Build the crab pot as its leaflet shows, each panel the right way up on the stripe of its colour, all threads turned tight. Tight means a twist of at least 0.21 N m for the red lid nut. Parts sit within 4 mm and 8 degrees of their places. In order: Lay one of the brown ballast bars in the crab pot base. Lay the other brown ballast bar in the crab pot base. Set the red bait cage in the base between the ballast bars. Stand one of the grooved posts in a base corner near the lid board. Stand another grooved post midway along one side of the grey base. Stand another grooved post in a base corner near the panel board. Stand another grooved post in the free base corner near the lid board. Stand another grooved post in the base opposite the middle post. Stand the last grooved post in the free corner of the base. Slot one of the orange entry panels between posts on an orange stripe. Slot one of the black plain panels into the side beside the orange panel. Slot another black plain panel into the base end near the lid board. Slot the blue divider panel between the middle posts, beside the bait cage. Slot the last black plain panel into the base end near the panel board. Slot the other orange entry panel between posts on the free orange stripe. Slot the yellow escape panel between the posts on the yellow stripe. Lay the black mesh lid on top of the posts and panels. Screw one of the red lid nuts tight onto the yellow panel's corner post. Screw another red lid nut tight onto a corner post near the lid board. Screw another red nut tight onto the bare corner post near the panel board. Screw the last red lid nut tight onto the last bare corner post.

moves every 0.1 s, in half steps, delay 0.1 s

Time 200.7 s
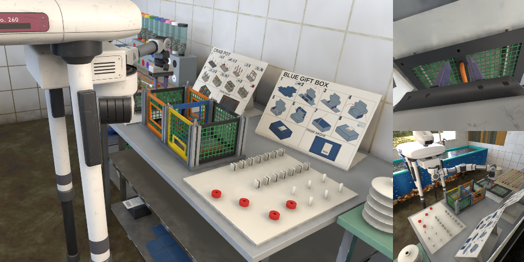C524 R462626655500600500416500446040e425575573

B501538499
B500534499
B500530500
B500524500
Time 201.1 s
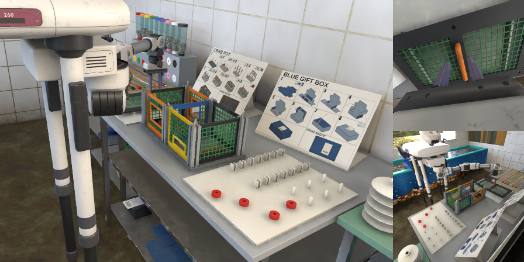C524 R454626667500600500416500446040e417575585

B501517500
B501509500
hold
hold
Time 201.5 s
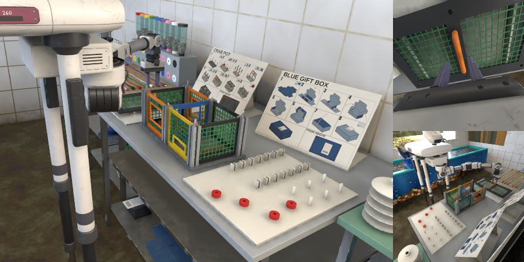C524 R452626672500600500416500446040e415575590

hold
hold
hold
R498516496
R495532494
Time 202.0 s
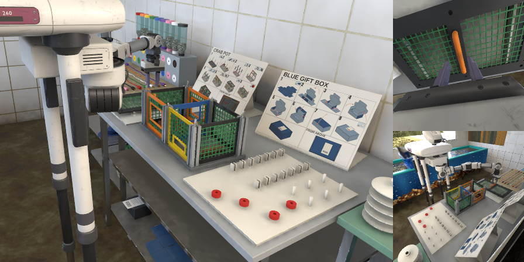C524 R452626671500600500416500446040e414575589

R495544494500498500500
R498544498
R498542500
R500536500
